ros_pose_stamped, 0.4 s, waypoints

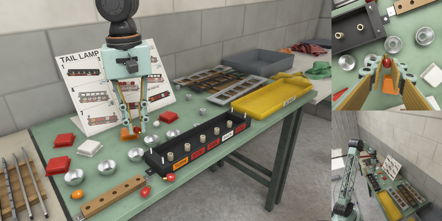R 824 61 91, -1 0 -100, 93 37 -1, 22. Base. Camera 606 619 444, 19 -86 -46, -98 -19 -5
pose: {position: {x: 0.8237, y: 0.0614, z: 0.0906}, orientation: {x: -0.561, y: -0.827, z: 0.004, w: 0.006}}
gripper: {position: 0.0218}
base: {forward: 0.0000, left: 0.0000, turn_left: 0.000}

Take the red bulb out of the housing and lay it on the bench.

pose: {position: {x: 0.8700, y: 0.0559, z: 0.0445}, orientation: {x: -0.649, y: -0.760, z: -0.003, w: -0.002}}
gripper: {position: 0.0153}
base: {forward: -0.0001, left: -0.0001, turn_left: 0.000}
